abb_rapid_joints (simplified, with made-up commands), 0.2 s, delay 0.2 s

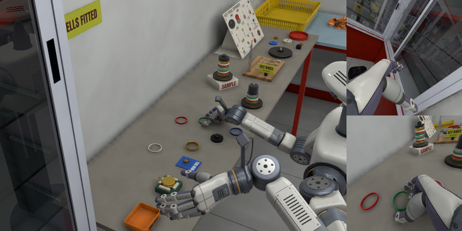R joints 24 22 -6 89 -12 -64 101, 694 -398 15, 72 16 -67, 23 -97 1, 48, tips 15 3 124, 15 90 126, 6 44 74, -10 40 66, -21 39 59. L joints 76 119 -38 142 -122 76 -34, 379 484 432, 95 -1 -32, -1 -100 0, 96, tips 15 12 123, 21 -106 124, 4 -106 125, -13 -107 122, -28 -104 102. Torso joints 668. Base. Camera 7 1139 1127, 41 -73 -54, -87 -49 -1
T_ROB_R: MoveAbsJ [23.7,21.9,-5.7,89.4,-11.6,-64.2,100.8], v10, fine, tool0;
T_ROB_R: g_MoveTo 48.3;
T_ROB_R: Set_thumb [15.5,3.5,124.3];
T_ROB_R: Set_index [15.1,89.9,125.6];
T_ROB_R: Set_middle [6.0,43.7,73.8];
T_ROB_R: Set_ring [-9.7,40.5,66.0];
T_ROB_R: Set_little [-21.2,39.0,59.3];
T_ROB_L: MoveAbsJ [75.8,119.2,-37.5,142.1,-122.3,75.8,-33.9], v10, fine, tool0;
T_ROB_L: g_MoveTo 96.0;
T_ROB_L: Set_thumb [15.0,12.0,123.1];
T_ROB_L: Set_index [21.1,-105.6,124.2];
T_ROB_L: Set_middle [4.0,-106.2,125.3];
T_ROB_L: Set_ring [-12.6,-106.9,121.5];
T_ROB_L: Set_little [-28.1,-104.4,102.2];
Set_torso [668.2];
Set_base [0.0,0.0,0.0];

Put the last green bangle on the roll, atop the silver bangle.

T_ROB_R: MoveAbsJ [23.5,21.8,-5.7,88.8,-11.9,-63.7,101.0], v20, fine, tool0;
T_ROB_R: g_MoveTo 37.6;
T_ROB_R: Set_thumb [15.1,10.6,124.4];
T_ROB_R: Set_index [15.1,84.0,125.7];
T_ROB_R: Set_middle [6.0,43.7,71.4];
T_ROB_R: Set_ring [-9.7,40.4,63.5];
T_ROB_R: Set_little [-21.1,39.0,56.7];
T_ROB_L: MoveAbsJ [75.7,119.1,-37.4,142.0,-122.4,75.9,-33.9], v10, fine, tool0;
Set_base [0.0,-0.2,0.0];
